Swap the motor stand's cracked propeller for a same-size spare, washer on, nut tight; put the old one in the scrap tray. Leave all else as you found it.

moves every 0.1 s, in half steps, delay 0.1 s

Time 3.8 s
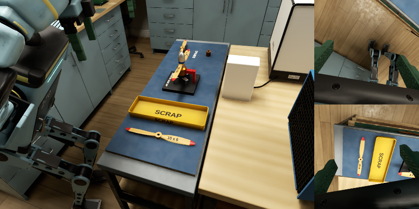C542 R447562381500600500498500600110e420544318 L466579497499600500501500400110e401540535

hold
B505502500
B516508500
B530515500
B541521500
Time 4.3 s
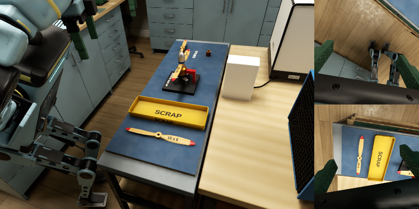C542 R453562383500600500498500600110e426544322 L472578500500600500501500400110e407540538

B545523500
B540520500
B531515500
B516508500
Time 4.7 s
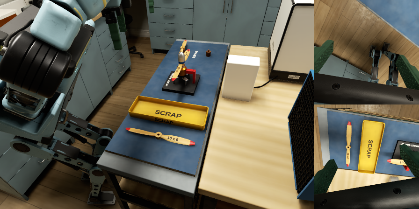C542 R471562393499600500498500600110e440544329 L489579509499600500501500400110e421540546

hold
hold
hold
hold
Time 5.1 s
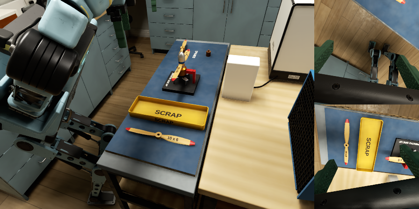C542 R471562393500600500498500600110e445544331 L490579510499600500501500400110e426540548

hold
hold
hold
hold
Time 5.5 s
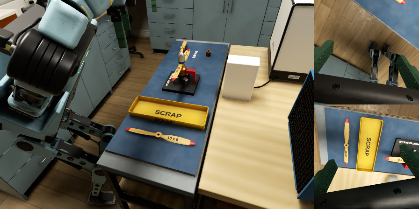C542 R472562394500600500498500600110e444544331 L491579510499600500501500400110e425540548

hold
R509506509500518500460
R517510516500540500460
R524514526500558500460
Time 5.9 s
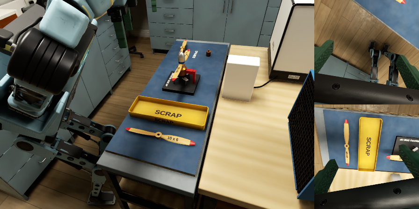C542 R473563395500600500508500600100e445544332 L491579510499600500501500400110e425540548

R532520531500572500460e516498526
R535522534500580500465
R536522535500582500500
R536522535499584498500e517498532
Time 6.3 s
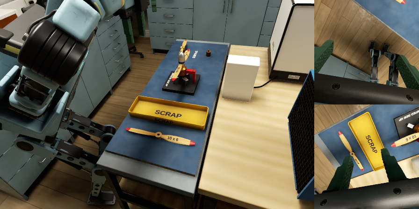C542 R480567402499600500559501581044e447543337 L491579510499600500501500400110e425540548

R534522536499584498500e519502533
R536522535502584499500e513498534
R536522535502584499500e511496535
R535522534500582500500e518506536
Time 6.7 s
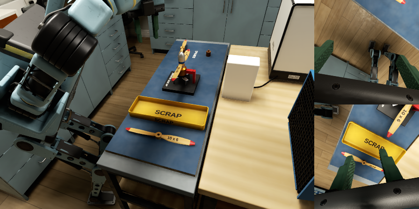C542 R488572410499600500596500529044e451542345 L491579510499600500501500400110e425540548

R536522535500584500500e519506537
R536524535499584498500e512498541
R534522536499586498500e507494544
R534522536502584499500e507498544
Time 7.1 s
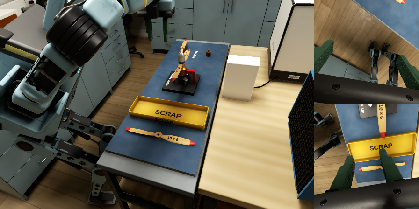C542 R496578417499600499594500466044e454543354 L491579510499600500501500400110e425540548

R536522535502582499500e517510541
R536522535499584498500e518516544
R536522535499584498500e514510549
R536522535500584500500e509508552
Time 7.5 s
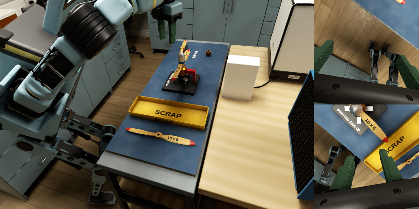C542 R504582425500600500555500416044e457544364 L491579510499600500501500400110e425540548

R536520535502584499500e507508553
R536524535500584500500
R535524534499582498500
R531522529499572498500
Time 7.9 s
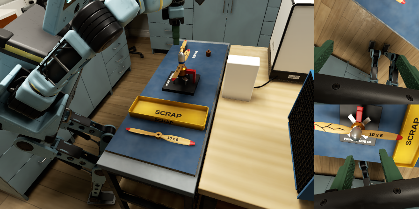C542 R512587433499600500494500400044e459547376 L491579510499600500501500400110e425540548

R524522524502556499500
R515530515502534499500
R507534505500514500500
R503522501
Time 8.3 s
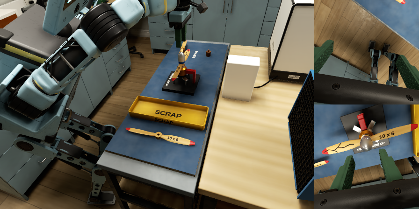C542 R516593438500600500460500408044e461550384 L491579510499600500501500400110e425540548

R500508500
hold
hold
R500522500
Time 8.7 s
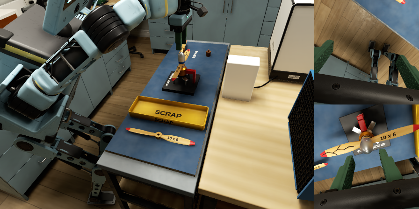C542 R516595438500600500459500409044e462551384 L491579510499600500501500400110e425540548

R502548499
R503560496
R502554499
R500540500
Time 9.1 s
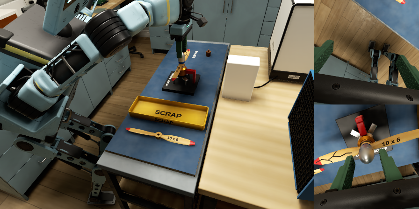C542 R517605437500600500460500409044e463553381 L491579510499600500501500400110e425540548

R500522500
hold
R500502500
R500500500499502498460
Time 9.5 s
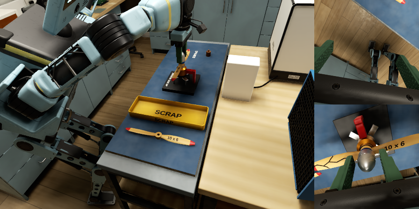C542 R516609437500600500460500409044e465555380 L491579510499600500501500400110e425540548

R500500500499500498460
R500500500500500500466
hold
hold
hold
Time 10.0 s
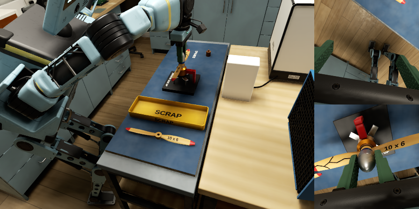C542 R517609437500600500459500409029e465555380 L491579510499600500501500400110e425540548

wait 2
R500500500500452500500e500500500
R500500500500406500500
R500500500500388500500
R499500498498386501500
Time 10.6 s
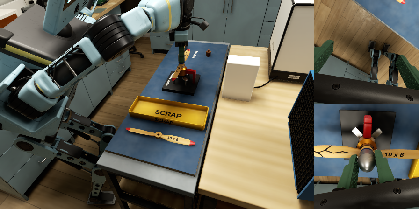C542 R517609437500600500502500400029e465556379 L491579510499600500501500400110e425540548

R499500498498386501500
R499500498498388501500
R499498498498390501500e504508498
R499498498498388501500
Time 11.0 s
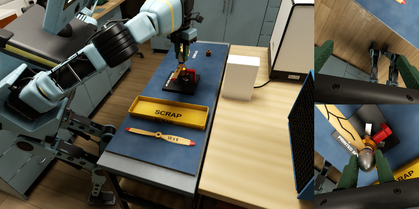C542 R516609438500600500577500437029e467560377 L491579510499600500501500400110e425540548

R501498497498388501500
R501498497500388500500
R501498497500388500500
R501498497500388500500
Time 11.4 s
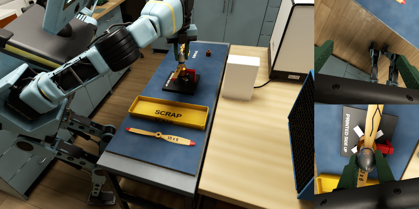C542 R516609438500600500599500516029e469562377 L491579510499600500501500400110e425540548

R501498497499388498500
R504498498499388498500e503506501
R504498498498388501500
R504498498499390498500
